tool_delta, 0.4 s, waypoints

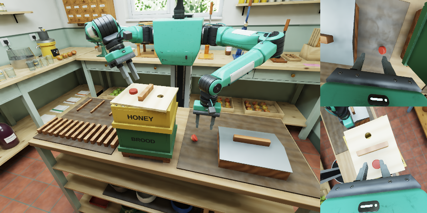R -119 239 606, 39 90 -18, -46 2 -89, 36. L 189 475 587, 0 100 0, -96 0 28, 52. Camera 587, -2 52 85, 100 4 0

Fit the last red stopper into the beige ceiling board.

R510501502493493529500 L500499500500500499500
